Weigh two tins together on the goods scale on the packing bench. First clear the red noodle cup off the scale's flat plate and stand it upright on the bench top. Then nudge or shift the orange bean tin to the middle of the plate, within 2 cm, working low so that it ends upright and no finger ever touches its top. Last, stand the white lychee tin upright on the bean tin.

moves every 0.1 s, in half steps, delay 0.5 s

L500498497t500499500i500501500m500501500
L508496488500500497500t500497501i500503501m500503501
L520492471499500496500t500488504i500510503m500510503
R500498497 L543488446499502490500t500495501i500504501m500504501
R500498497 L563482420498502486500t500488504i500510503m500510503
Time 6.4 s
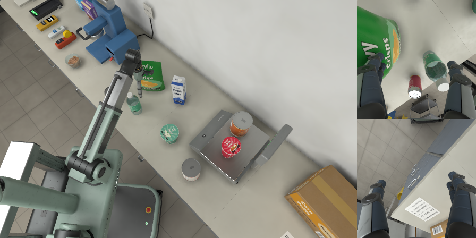C565 R524787213500600500510500600126t500425646i512574647m488574647e500731215 L429781436500600500490500400126t500575645i512426647m488426647e420727414

L579480403497504481500t500501500i500499500m500499500
L587478393496504480500t500492501i500506501m500506501
L591478392494504478500t500503498i500497499m500497499
L593480394496504477500t500495500i500504500m500504500
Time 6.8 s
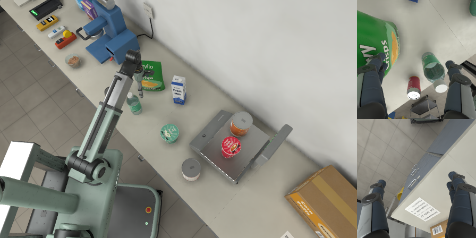C565 R524787214500600500510500600126t500425646i512574647m488574647e500732216 L432780433502600500490500400118t500567648i512432648m488432648e421727411

L595482397496502477500t500509496i500494497m500494497
L597482398496504477500
L601480400496504477500
L602482401496504477500t500503499i500497499m500497499
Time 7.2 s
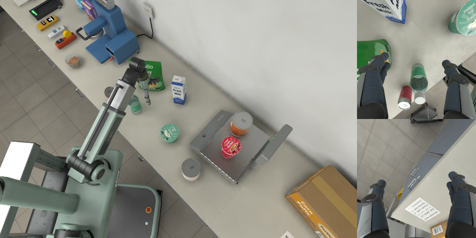C565 R524787213500600500510500600126t500425646i512574647m488574647e500731216 L446777416513599498488499401109t500562649i512436649m488436649e426725397

L604482403494502476500t500501500
L603482406494502476500
L606482409494504476500
L607482410497504476500
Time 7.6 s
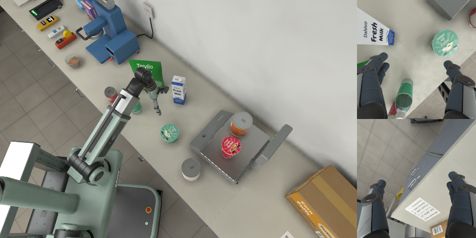C565 R524787213500600500510500600126t500425646i512574647m488574647e499731216 L463774398525597495486499401122t500570645i512431647m488431647e432725383

L609480409497504476500
L606480409497504476500
L606480409497504476500
L607480410497504476500
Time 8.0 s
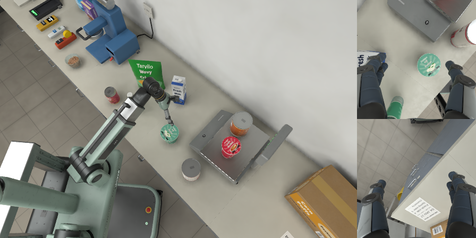C565 R524787213500600500510500600126t500425646i512574647m488574647e499731216 L480771382538592492484498401124t500571645i512430646m488430646e440725371

L607482410496502477500
L609484409496502477500
L607488413496502477500
L606496417497502479500
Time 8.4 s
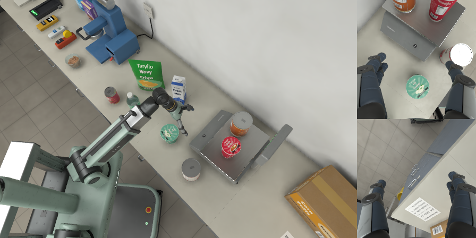C565 R524787213500600500510500600126t500425646i512574647m488574647e499731216 L499768367550586490482499402124t500571645i512430646m488430646e449725360

L593506430498502483500
L580518448499502487500
L554518468
L529512485
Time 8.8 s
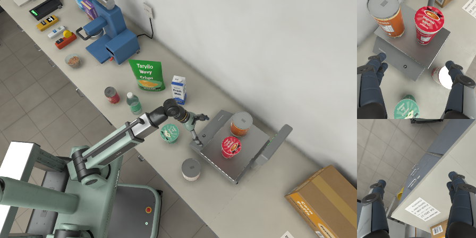C565 R524787213500600500510500600126t500425646i512574647m488574647e499731216 L515766353559580488481499402124t500571645i512430646m488430646e456726352

hold
hold
hold
hold
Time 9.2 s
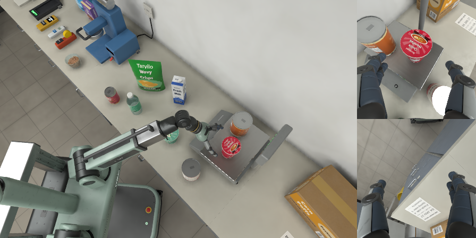C565 R524787213500600500510500600126t500425646i512574647m488574647e499731216 L532768341566574486479500402124t500571645i512430646m488430646e469730343

hold
L497496500
hold
hold
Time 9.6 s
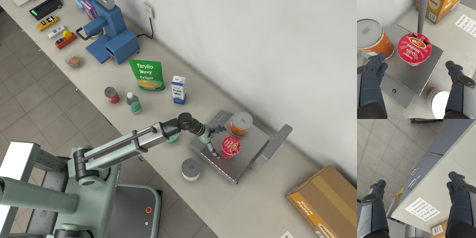C565 R524787213500600500510500600126t500425646i512574647m488574647e499731216 L533768341566573486479500402124t500571645i512430646m488430646e470731342

hold
L510508502t500494500i500505500m500505500
L521518503
L534534502i500505500m500505500
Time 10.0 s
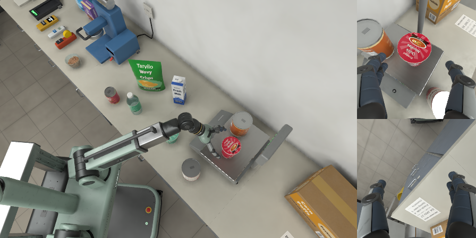C565 R524787213500600500510500600126t500425646i512574647m488574647e499731216 L533768341566573486479500402124t500571645i512430646m488430646e469731342

L543542500t500497500i500505500m500505500
L546548497i500505500m500505500
L547548496t500498500i500505500m500505500
L543544494t500497500i500505500m500505500
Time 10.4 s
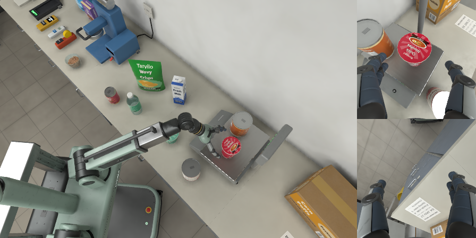C565 R524787213500600500510500600126t500425646i512574647m488574647e500731216 L534769341566573486479500402116t500567645i512434647m488434647e471732342

L537538494t500497500i500505500m500505500
L527528495t500497500i500505500m500505500
L519520497t500497500i500505500m500505500
L510510496t500497500i500505500m500505500
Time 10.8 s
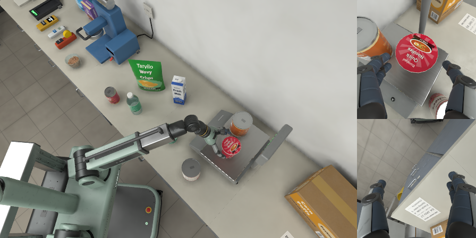C565 R524787213500600500510500600126t500425646i512574647m488574647e499731216 L541776341566573486479500402108t500564646i512439647m488439647e476736343

Lt500496500i500505500m500505500
L501500499t500496500i500505500m500505500
Lt500496500i500505500m500505500
Lt500496500i500505500m500505500
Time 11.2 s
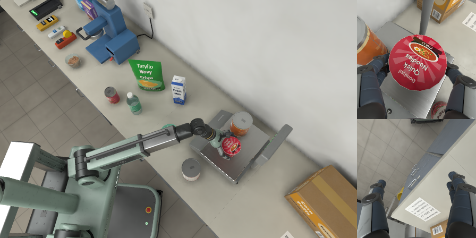C565 R524787213500600500510500600126t500425646i512574647m488574647e500731216 L547783340566573486479500402098t500560646i512445647m488445647e483742342

Lt500496500i500505500m500505500
Lt500496500i500505500m500505500
Lt500495500i500505500m500505500
Lt500499500i500501500m500501500
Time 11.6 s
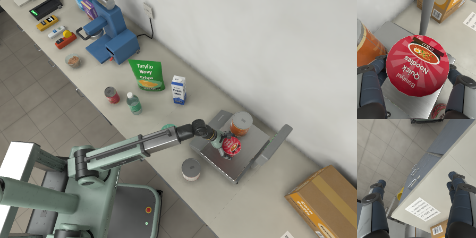C565 R524787213500600500510500600126t500425646i512574647m488574647e500731216 L548784340566573486479500402088t500556646i512450646m488450646e483743342

Lt500496500i500503500m500503500
Lt500492500i500506500m500506500
Lt500490500i500508500m500507500
hold
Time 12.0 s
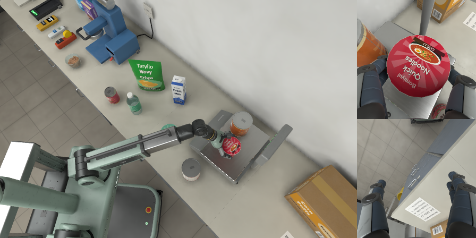C565 R524787213500600500510500600126t500425646i512574647m488574647e500731216 L548784340566573486479500402082t500553645i512454646m488454646e483743342

Lt500489501i500510500m500509500
hold
hold
L499480499
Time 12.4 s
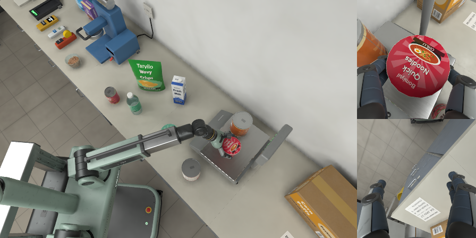C565 R524787213500600500510500600126t500425646i512574647m488574647e500731216 L548784340566573486479500402080t500551645i512454647m488455647e483743342

L497462497
L495444486
L489442470
L481454439
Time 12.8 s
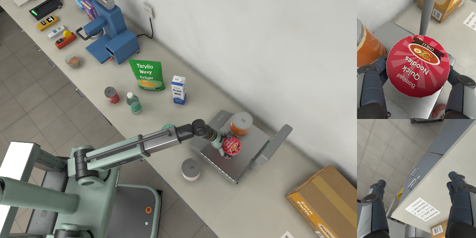C565 R524787213500600500510500600126t500425646i512574647m488574647e499731216 L548784340566573486479500402079t500551646i512455647m488455647e483743342

L471470410
L464486387
L461494374
L460502370
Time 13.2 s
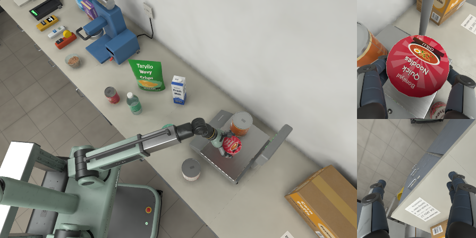C565 R524787213500600500510500600126t500425646i512574647m488574647e500731216 L547777338566573486479500402079t500551646i512454647m488455647e483737340

L460510370
L464522372
L468538376
L479560385
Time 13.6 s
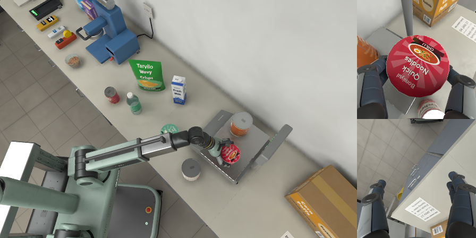C565 R524787213500600500510500600126t500425646i512574647m488574647e500731216 L542773321567573486479500402079t500551646i512454647m488455647e477735326

L489580397
L500596409
L505604424
L505604442
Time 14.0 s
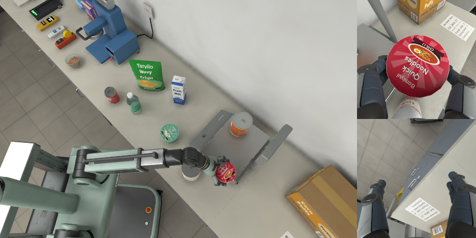C565 R524787213500600500510500600126t500425646i512574647m488574647e500731216 L535777300567573486479501402079t500551646i512454647m488455647e470738309

L504598459
L501580477
L501562489
L499542496
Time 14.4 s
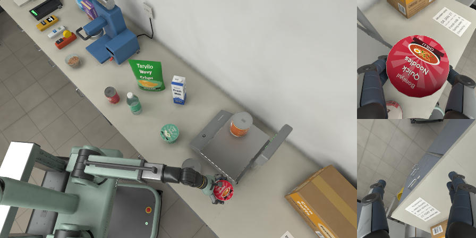C565 R524787213500600500510500600126t500425646i512574647m488574647e499731216 L535792283567573486479500402079t500551646i512454647m488455647e469750296

L499528499
L497514500
L499506501
hold
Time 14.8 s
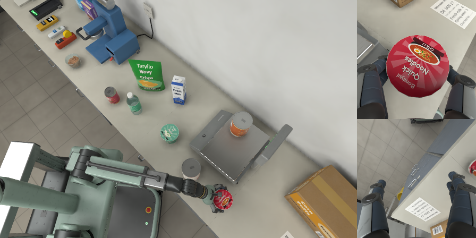C565 R524787213500600500510500600126t500425646i512574647m488574647e499731216 L535807278567573486479500402079t500551646i512454647m488455647e470762292

hold
L499498501t500495500i500505500m500505500
L496496501t500499500i500500501m500500501
Lt500502500i500498500m500498500
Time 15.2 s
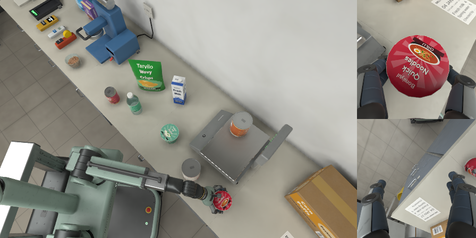C565 R524787213500600500510500600126t500425646i512574647m488574647e499731216 L535811278567573486479500402079t500551646i512454647m488455647e470765292

L496494501t500504500i500496500m500496500
L496494501t500510500i500489499m500488499
L493490501t500523499i500475499m500476499
L483480502m500477499
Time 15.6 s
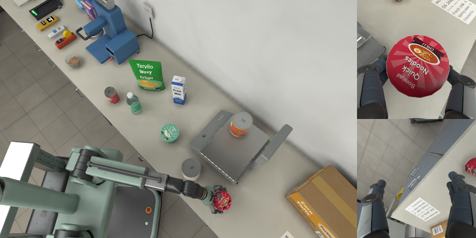C565 R524787213500600500510500600126t500425646i512574647m488574647e500731216 L535811278566573486479500402080t500551646i512454647m488454647e470765292

L470466502t500512500i500485500m500485500
L453448507t500503500
L443434514m500499500
L448434535499500499500t500499500
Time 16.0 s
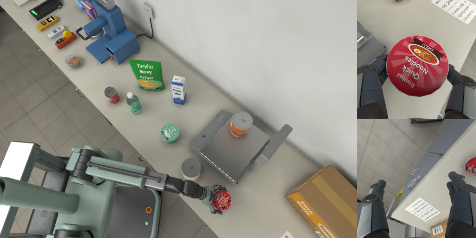C565 R524787213500600500510500600126t500425646i512574647m488574647e500731216 L534810278567573486479500402102t500562646i512443647m488443647e469764292

L464442559499498496500
L485454591499498493500
L499462613498496491500
L509468628499496490500
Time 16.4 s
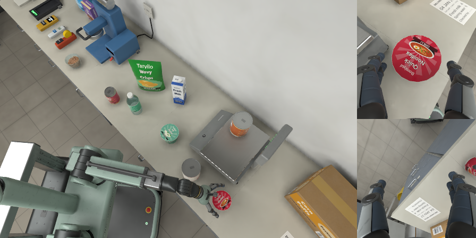C565 R524787213500600500510500600126t500425646i512574647m488574647e500731216 L528803279566573486479500402126t500574646i512427647m488428647e463759293

L513472633498494489500
L516474633498494486500
L518476631497494481500
L518478631498494480500
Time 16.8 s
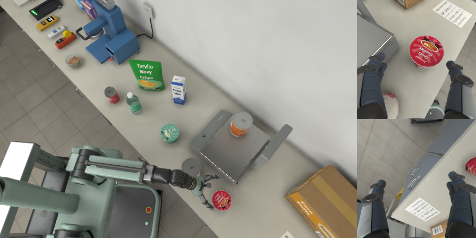C565 R524787213500600500510500600126t500425646i512574647m488574647e500731216 L523794292569571486480500402126t500573646i512428647m488428646e457753303

L519480633500494482500
L519480633500494484500
L522480633498494486500
L522480633498496489500
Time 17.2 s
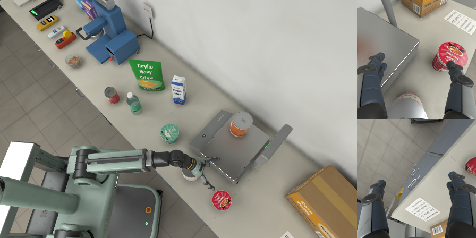C565 R524787213500600500510500600126t500425646i512574647m488574647e499731215 L526790314575565487483500401126t500573646i512428647m488428646e456752320

L523480632498496489500
L525482633499496490500
L529484629499496490500
L535488624501496492500
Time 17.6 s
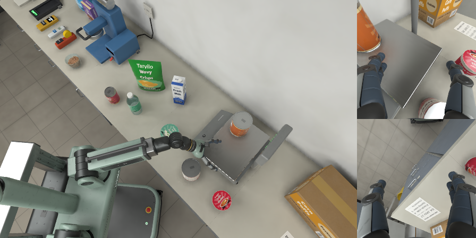C565 R524787213500600500510500600126t500425646i512574647m488574647e500731215 L530786336581558488486500401126t500573646i512428647m488428646e457753336

L540492611501498492500
L544502586
L545508559500498494500
L532510530
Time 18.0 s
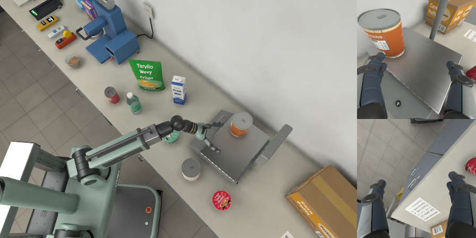C565 R524787213500600500510500600126t500425646i512574647m488574647e500731215 L535783359584552489488500401126t500573646i512428647m488428646e461753354

hold
L504500502
hold
hold
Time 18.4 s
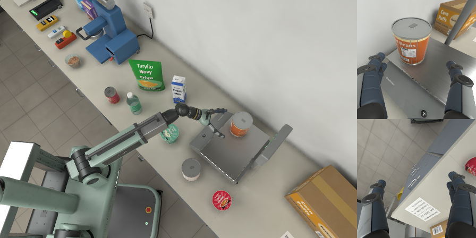C565 R524787213500600500510500600126t500425646i512574647m488574647e499731216 L542783375586549490488500401126t500573646i512428647m488428646e468755368

hold
hold
L500498497
hold
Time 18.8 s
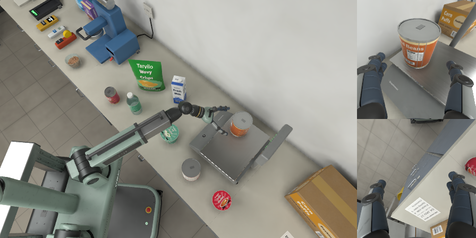C565 R524787213500600500510500600126t500425646i512574647m488574647e500731216 L544784377587548491489500401126t500573646i512428647m488428646e470756369

L500498497
hold
hold
L513504497t500495500i500504499m500505500
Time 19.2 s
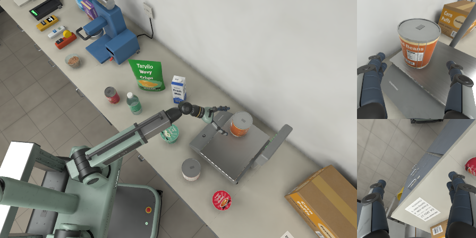C565 R524787213500600500510500600126t500425646i512574647m488574647e500731216 L544784376587548491489500401126t500573646i512428647m488428646e470756369

L526512496
L544522493i500504499m500505500
L556528493t500497500i500504500m500505500
L561532494t500497500i500505500m500505500
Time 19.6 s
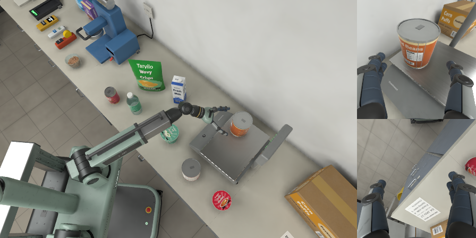C565 R524787213500600500510500600126t500425646i512574647m488574647e499731216 L545784376587548491489500401126t500573646i512428647m488428646e470756369

L563532492t500497500i500506500m500505500
L556528493t500497500i500505500m500505500
L549524494t500497500i500505500m500505500
L537518497t500497500i500505500m500505500
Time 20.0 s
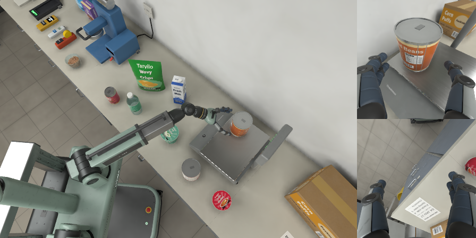C565 R524787213500600500510500600126t500425646i512574647m488574647e499731216 L551787375587548491489500401117t500568646i512433646m488434647e475758369

L527514497t500497500i500505500m500505500
L514506498t500497500i500505500m500505500
L506502498t500497500i500505500m500505500
Lt500496500i500505500m500505500
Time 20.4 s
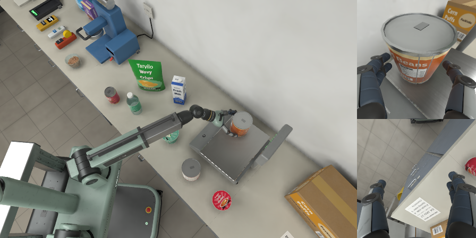C565 R524787213500600500510500600126t500425646i512574647m488574647e499731216 L560793374587548491489500401107t500564646i512439647m488440647e485763369

Lt500496499i500505500m500501500
Lt500500499i500501500
Lt500493501i500506501m500507501
Lt500484502i500512501m500514501
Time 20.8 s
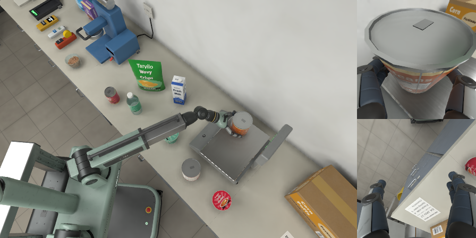C565 R524787213500600500510500600126t500425646i512574647m488574647e499731216 L564795374587548491489500401099t500561646i512444646m488445647e488764369

Lt500477501i500517500m500518500
hold
Lt500476500i500518500m500519500
hold
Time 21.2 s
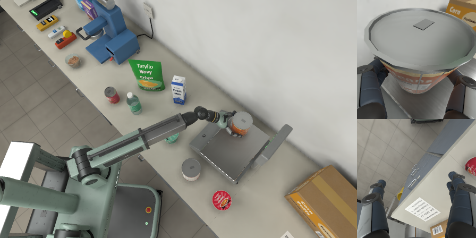C565 R524787213500600500510500600126t500425646i512574647m488574647e500731216 L564795374587548491489500401096t500559645i512447646m488446646e488764368

hold
hold
hold
L499498501
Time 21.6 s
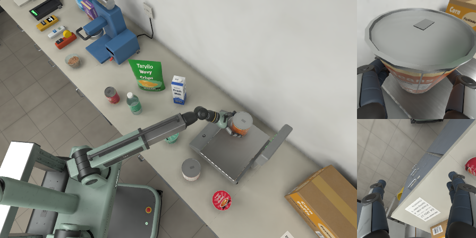C565 R524787213500600500510500600126t500425646i512574647m488574647e499731216 L564795374587548491489500401093t500558646i512448647m488448647e488764368

hold
hold
L495498488500502500500
L492498475500504500500
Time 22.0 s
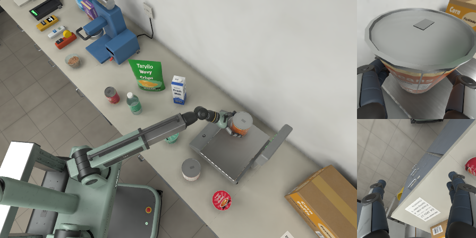C565 R524787213500600500510500600126t500425646i512574647m488574647e500731215 L564795374587548491489500401093t500558646i512448647m488448647e488764368

L484498455500506500500
L480498438500508500500
L477498429500510500500
L476498428500510500500
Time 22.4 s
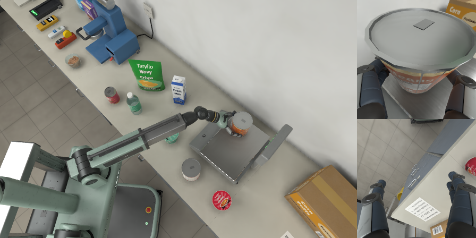C565 R524787213500600500510500600126t500425646i512574647m488574647e500731216 L564795374587548491489500401093t500557646i512448647m488448647e488764369

L476498431500510500500
L477498435500508500500
L482498447500508500500
L487498461
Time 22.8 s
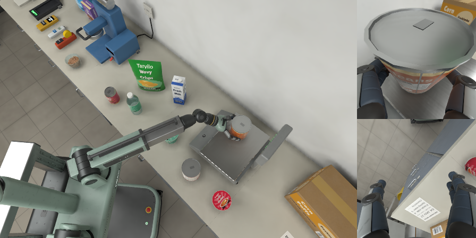C565 R524787213500600500510500600126t500425646i512574647m488574647e500731216 L561795365587548487485500401093t500557646i512448647m488447647e485764363

L492498475
hold
hold
hold
